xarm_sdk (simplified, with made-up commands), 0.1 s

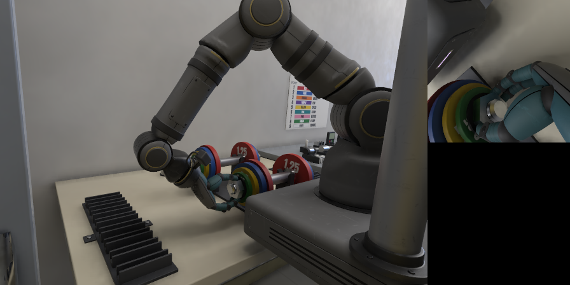R 261 141 94, 1 -100 0, -8 -1 -100, 35, tips 12 15 104, 20 63 105, 5 63 105. Base. Camera -157 498 301, 80 -57 -18, -57 -82 4
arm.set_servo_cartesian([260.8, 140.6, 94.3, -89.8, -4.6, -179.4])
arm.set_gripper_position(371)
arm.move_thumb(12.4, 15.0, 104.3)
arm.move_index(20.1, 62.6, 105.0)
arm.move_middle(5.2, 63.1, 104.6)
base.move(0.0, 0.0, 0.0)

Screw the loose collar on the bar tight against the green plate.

arm.set_servo_cartesian([260.2, 140.7, 92.9, -89.9, 17.9, -179.4])
arm.set_gripper_position(208)
arm.move_thumb(16.8, 53.4, 89.3)
arm.move_index(18.0, 40.7, 99.1)
arm.move_middle(4.5, 43.2, 97.6)
base.move(0.0, -0.1, 0.0)
